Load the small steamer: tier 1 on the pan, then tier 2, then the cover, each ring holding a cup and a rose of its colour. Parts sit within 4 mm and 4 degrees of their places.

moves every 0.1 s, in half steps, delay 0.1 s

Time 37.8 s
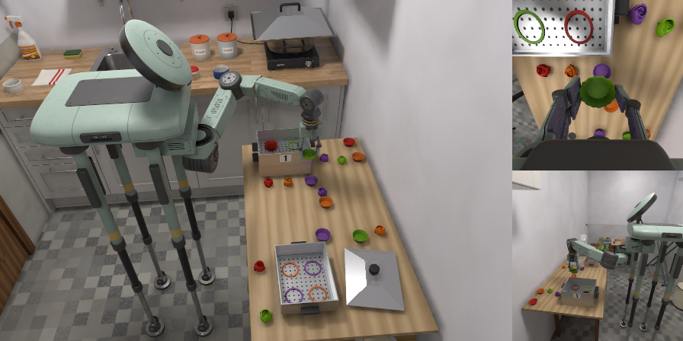C541 R543753570500600500600500505056e465701616

R471482607
R471486609
R471494607
R469508607
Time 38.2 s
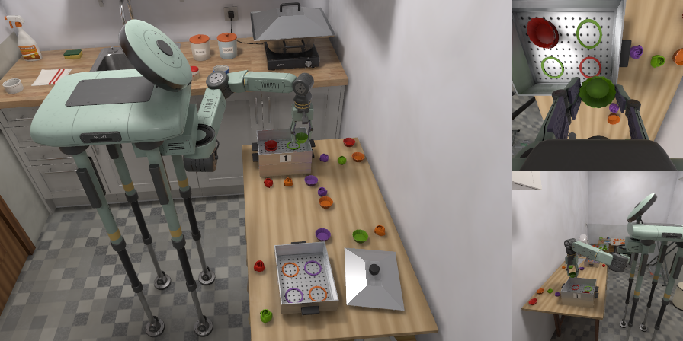C541 R537749592500600499600500505056e452702620

R476538585
R482562564
R491566534
R498550512
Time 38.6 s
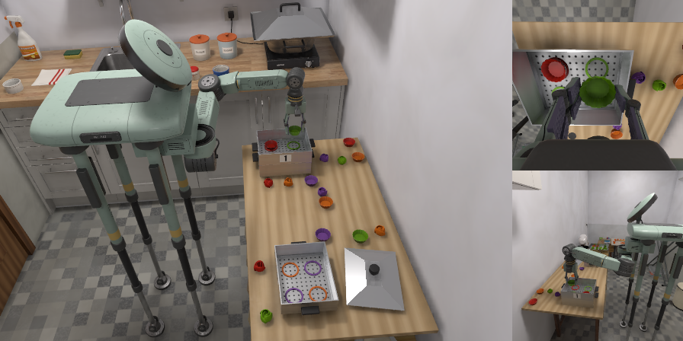C541 R532755611500600499600500505056e443708622

R500526500
hold
R500502500
hold
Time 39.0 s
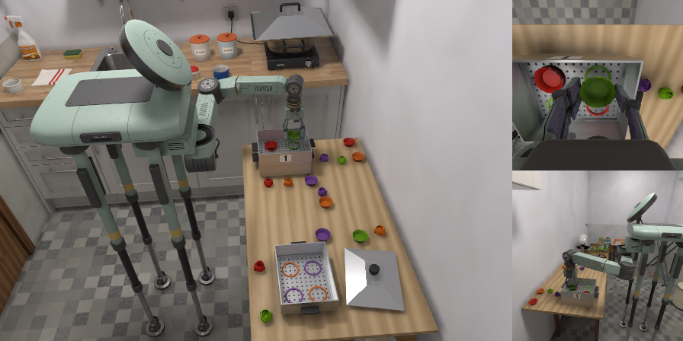C541 R532762612500600500600500505056e442711623

R500504500
R500522500
R500544500
R500552500
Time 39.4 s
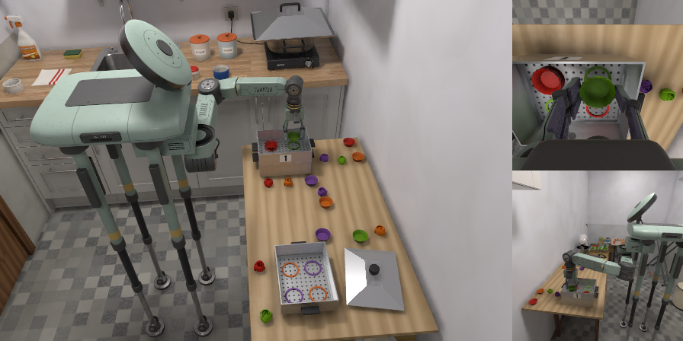C541 R532765612500600500600500505056e442712623

R500546500
R500532500
R500520500
R500510500
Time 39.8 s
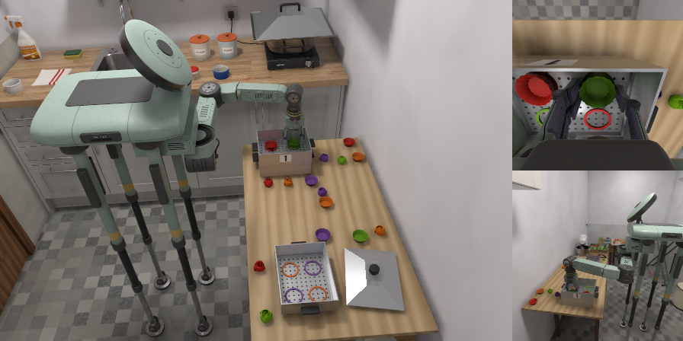C541 R532774612500600500600500505056e442717624

R500504500500500500509
hold
hold
hold
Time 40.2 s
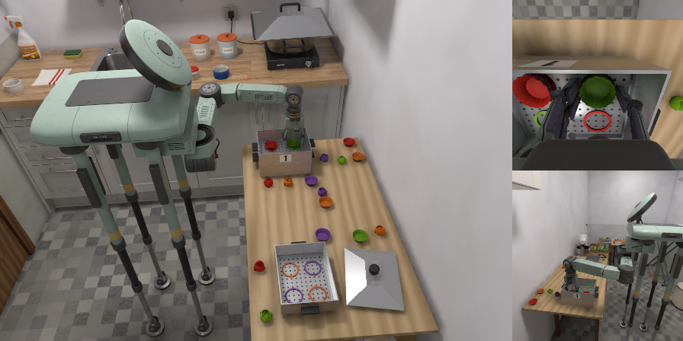C541 R532775612500600500600500505064e442717624

hold
hold
R500470500
R500440498
R502412494
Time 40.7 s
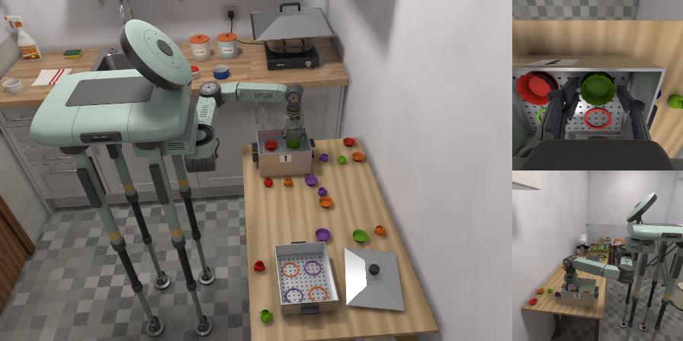C541 R532771612500600500600500505065e442716624

R506402486
R517408462
R528430437
R536464415
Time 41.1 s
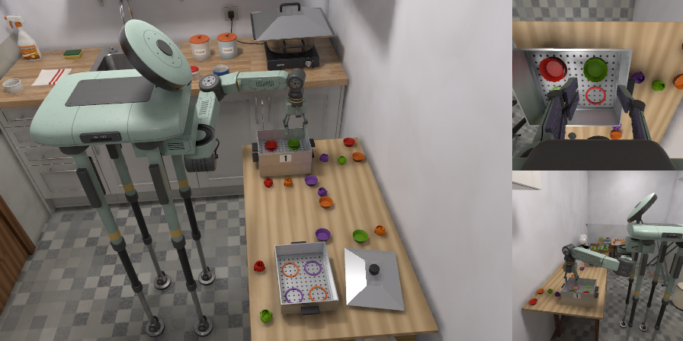C541 R534752607500600500600500505065e445707622

R541494405500502500500
R545512399
R545516397
R543518397498502500500
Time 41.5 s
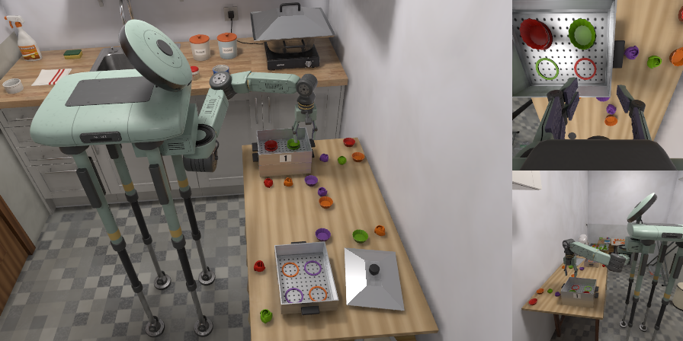C541 R543751587500600500600500504065e457703619

R543518399
R545520395
R545518399500502500500
R545518399
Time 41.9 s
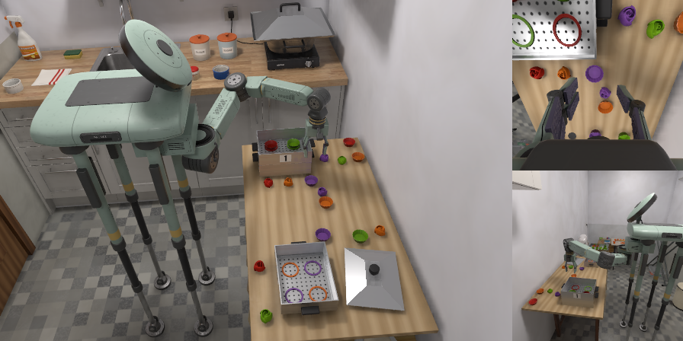C541 R552755566499600500600501503065e472702614

R543518401
R543518397500502498500
R545516399500502498507
R545516397
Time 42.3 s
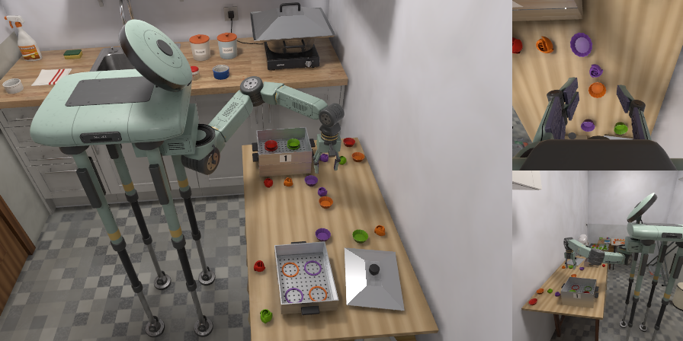C541 R560758546500600501600500502065e489702604

R545518397498502500500
R543518397
R543518399
R545518397500502498500
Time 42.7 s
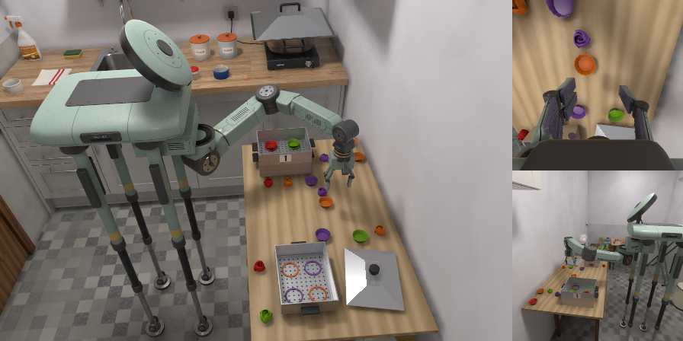C541 R570762524499600500600501501072e505703591

R545518399
R543518399
R543520397
R543528403
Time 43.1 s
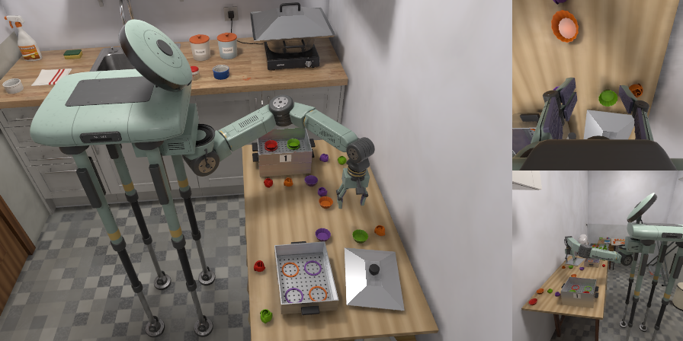C541 R579766503499600501600501500072e517706573

R536534415
R526538443498502498500
R515536468
R506524490
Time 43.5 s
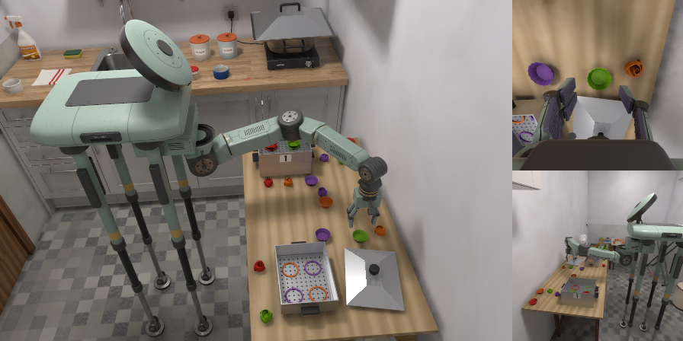C541 R585773488499600500600501499072e525711556

hold
hold
R502500502
hold
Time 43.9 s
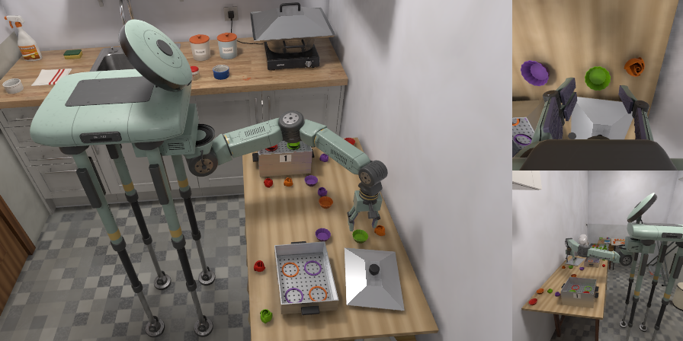C541 R586775487500600500600500499072e525713555

hold
R500522500
R500544502
R500560502
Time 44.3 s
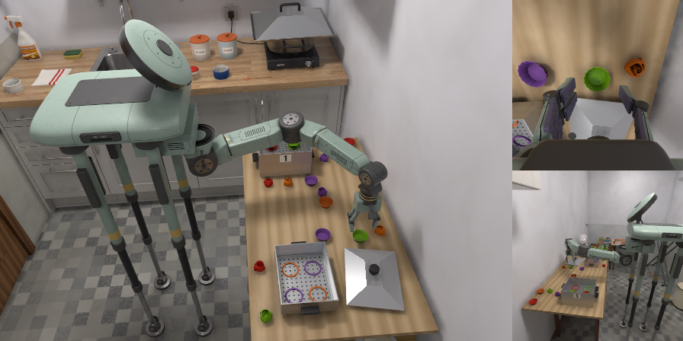C541 R586777487500600500600500499072e525713555

R500562500500500500497
R500550500
R500534500500500500493
R500518500
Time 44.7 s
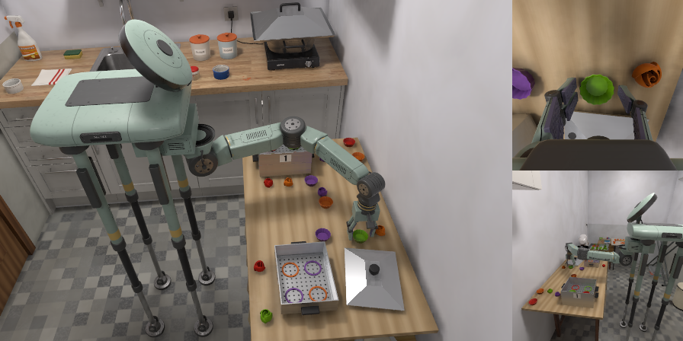C541 R586789487500600500600500499068e526719555

R500508500
hold
R500500500500500500489
hold
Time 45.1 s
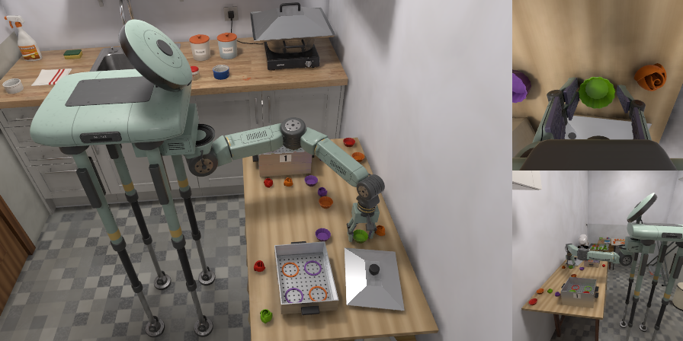C541 R586790487500600500600500499064e526720555

hold
hold
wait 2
R494474510
R483452524
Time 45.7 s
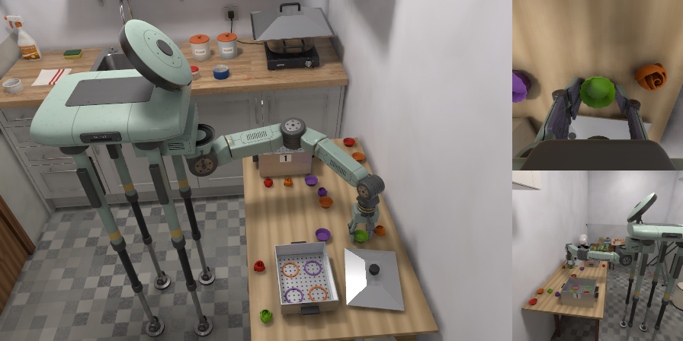C541 R586790487500600500600500499056e526720555

R465440549
R446448571
R438456582500498500500
R436464586
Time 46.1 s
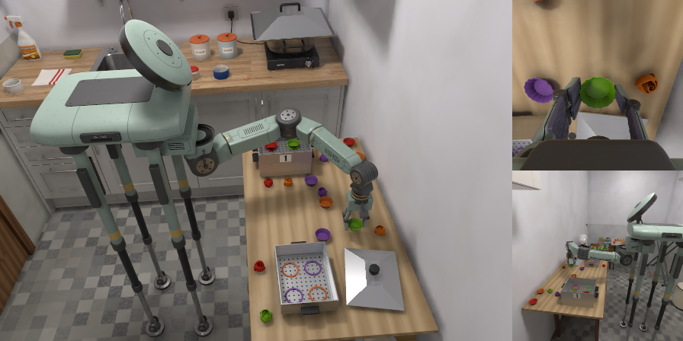C541 R579780496500600500600500499056e522713566

R434468588500498502500
R434470586
R434468586500498502500
R434468588
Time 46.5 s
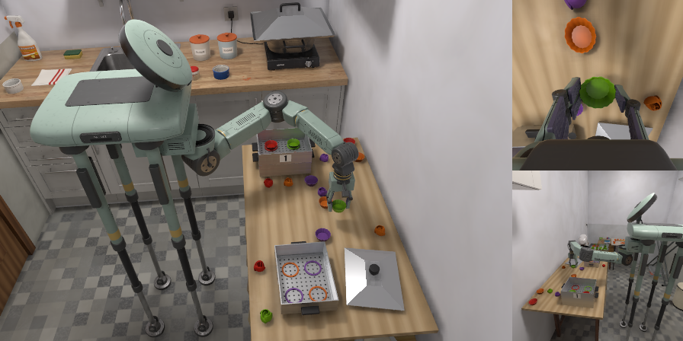C541 R566773514501600500600499501056e510708585

R434468588
R434468588502498502500
R434470586
R434470586500498502500
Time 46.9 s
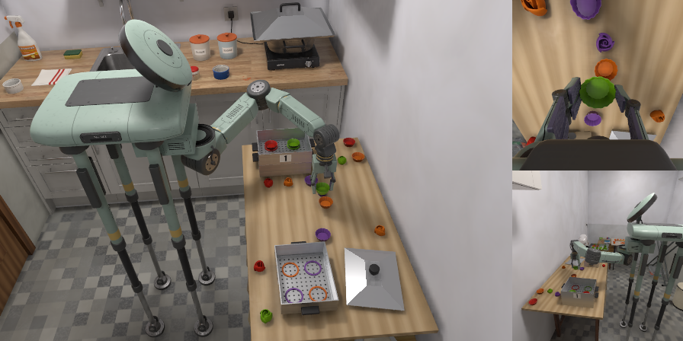C541 R552766532501600500600499502056e494703601

R434470588500498502500
R434468588
R434468588
R434468588500498502500
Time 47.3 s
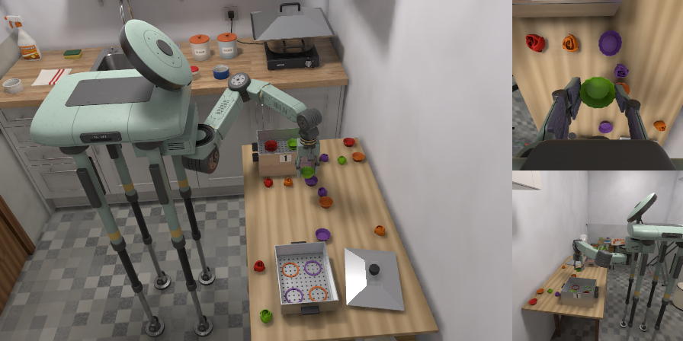C541 R539760549501600500600499503056e474701613

R434470588
R434470588500498502500
R434472588
R434474586
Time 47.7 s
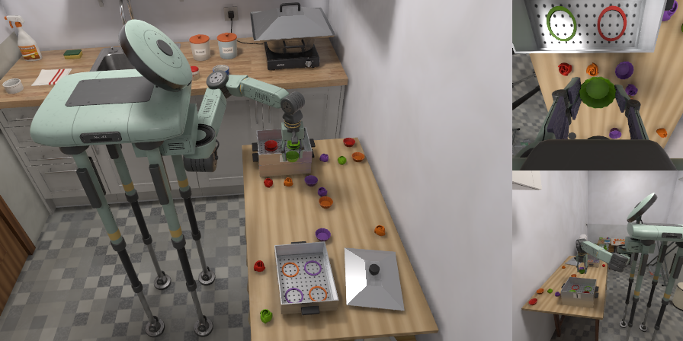C541 R525754567501600500600499504056e451702620

R433484590
R436498586
R450530567
R465556547
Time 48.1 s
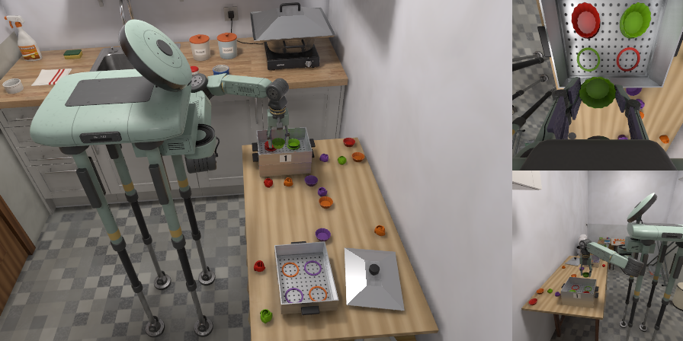C541 R512750585501600499600499504056e430706622

R481562525502498502500
R494548510
R500526500
R500510500500500500500
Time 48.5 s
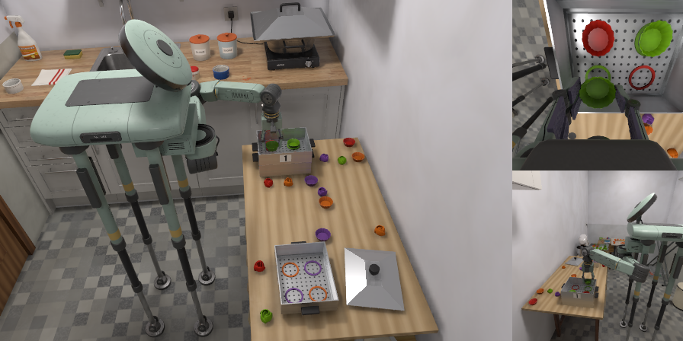C541 R507761591500600500600500505056e423713622

R500500500
hold
R500504500
R500524500
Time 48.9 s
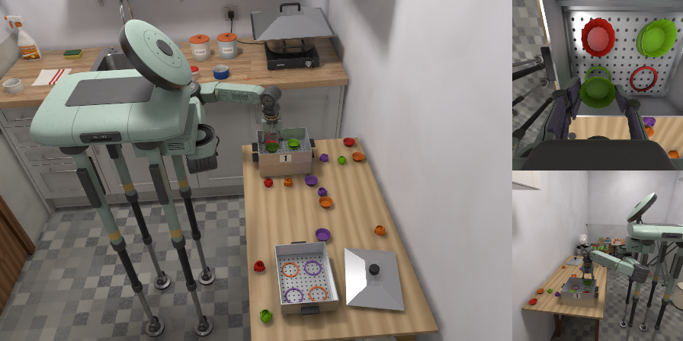C541 R507762591500600500600500505056e423714622

R500544500
R500550498
R500544500
R500532500
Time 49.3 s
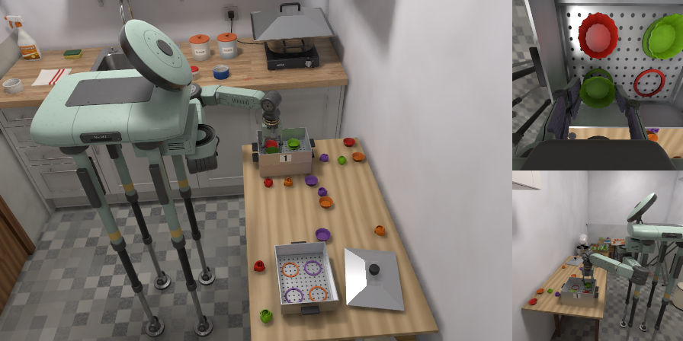C541 R507770591500600500600500505056e422717623

R500520500
R500510500
R500502500500500500509
hold
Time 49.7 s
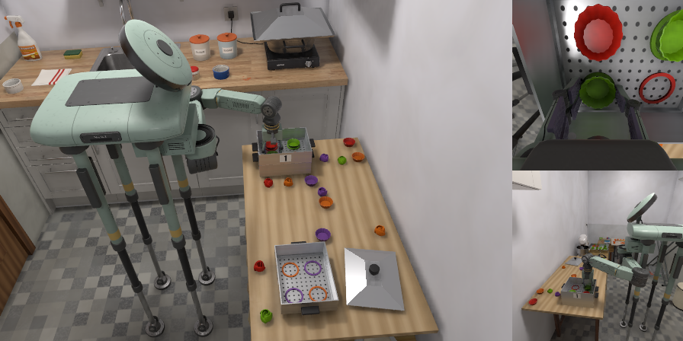C541 R507774591500600500600500505056e422720623

R500500500
hold
hold
hold
R500470500
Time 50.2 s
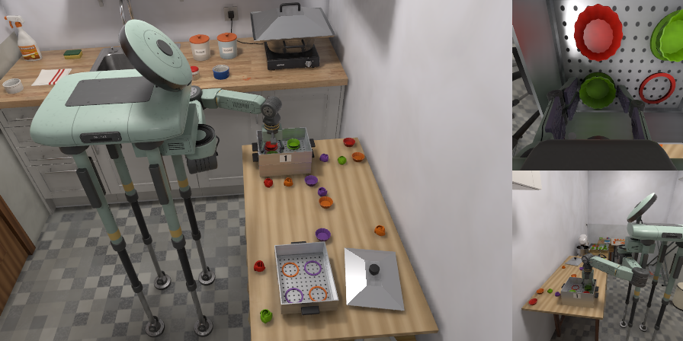C541 R507774591500600500600500505065e422720623

R500436498
R502406494
R502396484
R505406454500502500500
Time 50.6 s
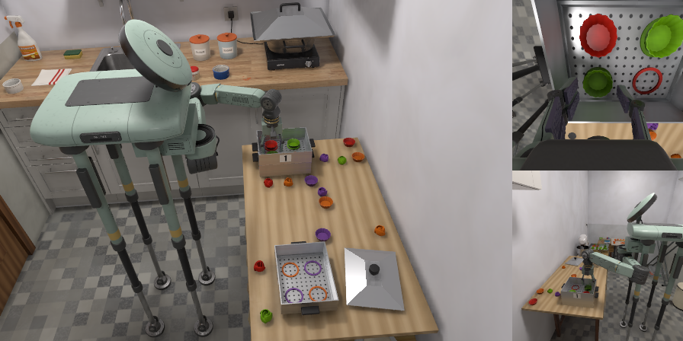C541 R507763591500600500600500505065e423714622

R508430422500504500500
R511462398500506500500
R511490386500506500500e568460494
R511508382498508502500e576460490
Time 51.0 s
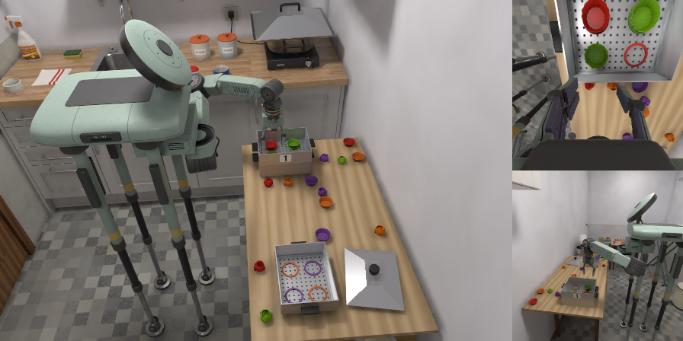C541 R508748577500600501600500503065e431704621

R511512380498510502500
R509514380498510500500
R507514380498510500496e607482479
R505514378498510500500e625504475
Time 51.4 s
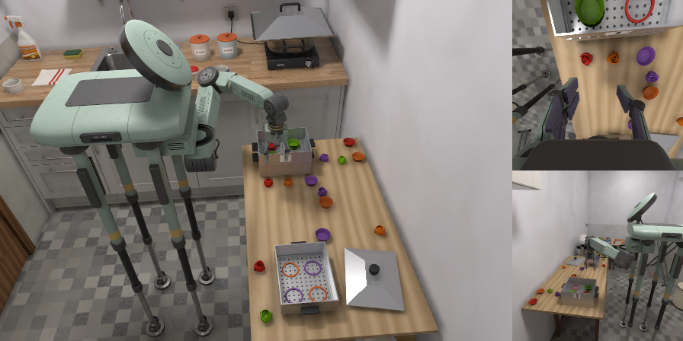C541 R510750553500600501600500497065e448696618

R505514378498510500500e635514466
R503514380498512500500e627504452
R501514384498512500500e626510441
R499514380498512500500e624506429
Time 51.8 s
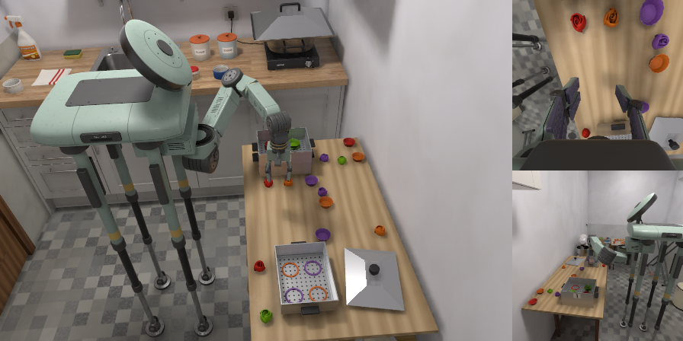C541 R511753529499600501599501489061e474695610

R499512382498512500500e620514417
R497512382498512498500e613516407
R493512382498512498500e599508399
R491512384498512500500e583496392
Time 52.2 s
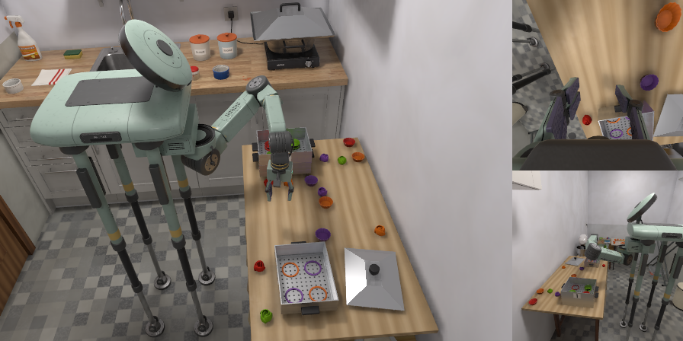C541 R511755504500600501598500481061e500698593

R489512382498512500495e581514384
R487514380498510500500e575524380
R485514382498510500500
R483512383498510500500
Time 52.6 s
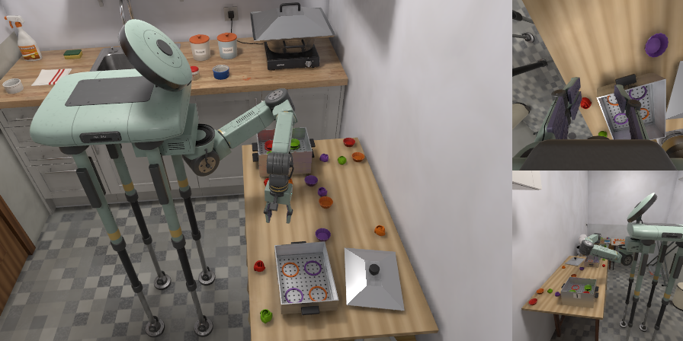C541 R509758480499600501596501473056e516699570

R481510385498510498500
R481512381498510498500
R481512385498510500500
R477512383498510500500
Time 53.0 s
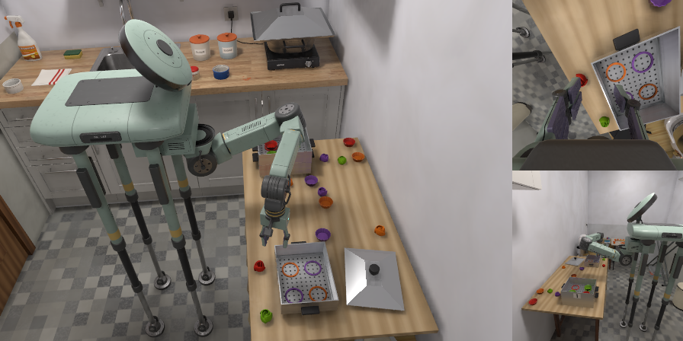C541 R505760456500600501594500466056e523699544

R477512385498508500500
R475514383498508500500
R475516385498506500500
R477520391
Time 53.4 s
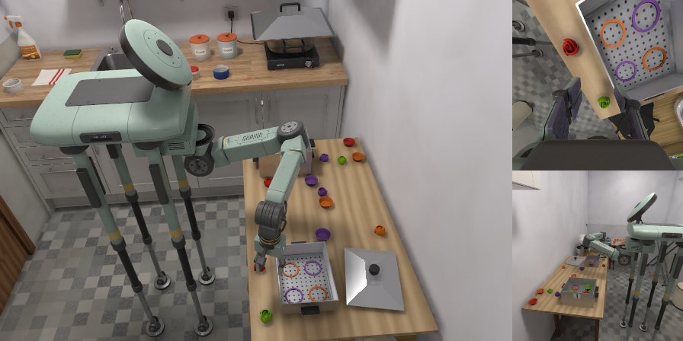C541 R500763432499600501592501460056e523701519

R479526399498502498500
R486534430
R491536460
R500526484
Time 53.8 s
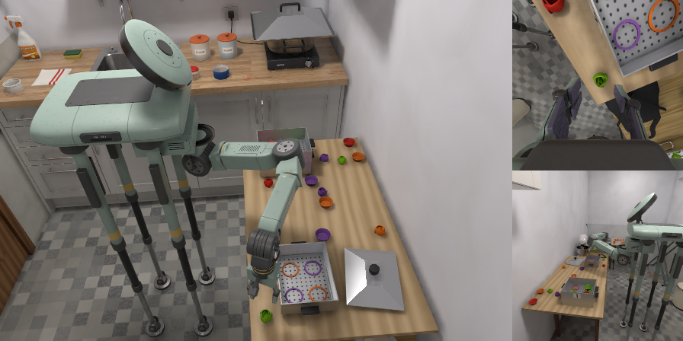C541 R495768412500600501591501458056e518705499

R500512494
hold
hold
hold
